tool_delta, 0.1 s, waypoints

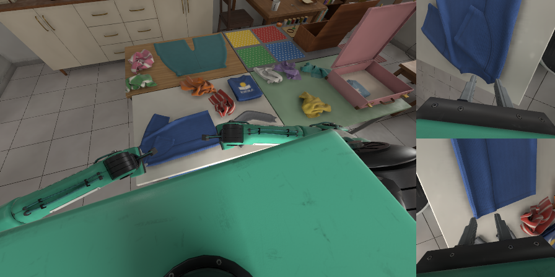R 60 617 331, -13 91 41, -28 -43 86, 37. L -301 618 216, -12 91 40, 28 42 -86, 37. Base. Head -18 62. Camera 1498, 0 88 47, 100 0 0

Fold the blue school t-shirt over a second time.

R501541493519500500503 L510455494481500500503 B500500500
